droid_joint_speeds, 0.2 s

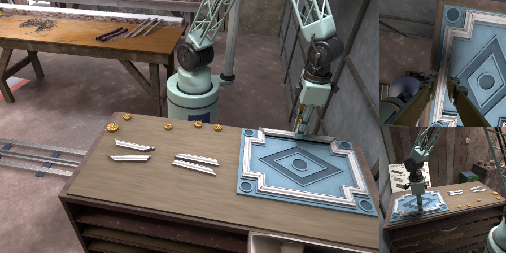R joints -26 23 121 0 37 -37, 577 271 65, 0 0 -100, 89 -45 0, 24. Torso joints 24. Base. Camera 1277 -378 786, -74 21 -64, 26 96 1

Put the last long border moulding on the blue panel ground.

[0.01, 0.03, 0.01, 0.00, -0.05, -0.01, 0.91, 0.000, 0.000, 0.000, 0.00]
